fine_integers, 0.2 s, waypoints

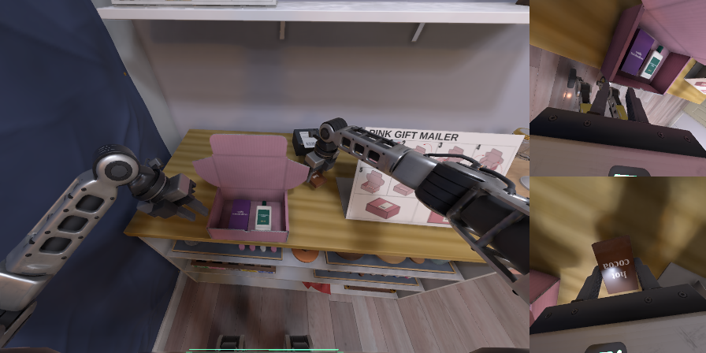R 572 -187 850, 7 5 -100, 53 -85 0, 55. L 354 175 941, 7 -40 -91, 16 -90 41, 30. Base. Head 0 48. Camera 119 0 1346, 67 0 -74, 0 -100 0
57232,-18694,84966,-29914,-8593,-1302,5513,35389,17478,94084,27149,2384,436,3006,0,0,0,1,8372

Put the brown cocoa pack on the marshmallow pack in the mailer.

56734,-18994,87766,-29915,-8573,-1289,5297,35376,17479,94089,27151,2385,440,3006,-7,1,1,-1,8372
